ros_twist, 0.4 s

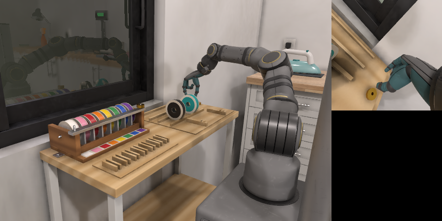R 515 -357 34, 0 0 -100, 100 0 0, 22, tips 12 15 104, 12 64 106, 5 36 62. Base. Camera -76 667 322, 55 -78 -30, -81 -58 2

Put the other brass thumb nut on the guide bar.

twist: {linear: {x: -0.020, y: -0.008, z: -0.001}, angular: {x: 0.00, y: 0.00, z: 0.00}}
gripper: {position: 0.022}
thumb: {thumb_x: 0.000, thumb_y: 0.000, thumb_z: 0.000}
index: {index_x: 0.000, index_y: 0.000, index_z: 0.000}
middle: {middle_x: 0.000, middle_y: 0.000, middle_z: 0.000}
cmd_vel: {linear: {x: 0.000, y: 0.000}, angular: {z: 0.000}}
